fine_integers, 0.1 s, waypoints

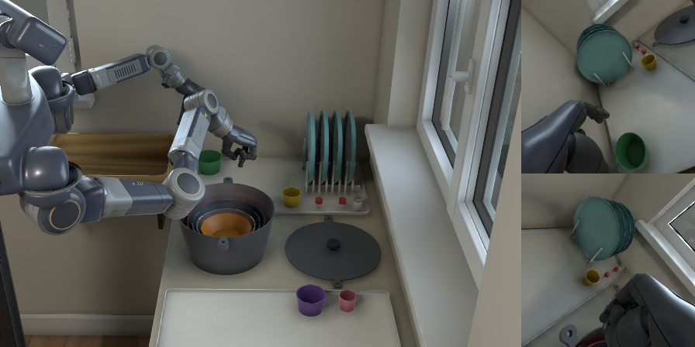R 565 203 198, 0 0 -100, 98 18 0, 0, tips 21 44 80, 17 48 125, 6 44 74, -10 40 66, -22 39 60. L 504 501 190, -1 0 -100, -98 17 1, 96, tips 15 10 124, 24 -104 125, 6 -104 125, -10 -40 66, -22 -39 59. Base. Camera 167 -1486 1206, 22 83 -51, 97 -26 1
56546,20331,19821,20147,24097,-29,0,2127,4415,8017,1715,4800,12457,606,4357,7412,-1023,4009,6582,-2218,3881,6003,50398,50094,19042,20164,-24005,-37,9600,1487,1041,12357,2366,-10385,12497,614,-10424,12548,-992,-3990,6580,-2166,-3906,5946,0,0,0

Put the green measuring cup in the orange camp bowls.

56542,20288,19796,20146,24069,35,0,2094,4421,8023,1691,4778,12447,587,4347,7386,-1022,4009,6573,-2194,3838,6010,50383,50095,19074,20178,-24016,-38,9600,1489,1046,12379,2360,-10381,12500,609,-10444,12545,-995,-3989,6587,-2151,-3945,5869,-16,11,1
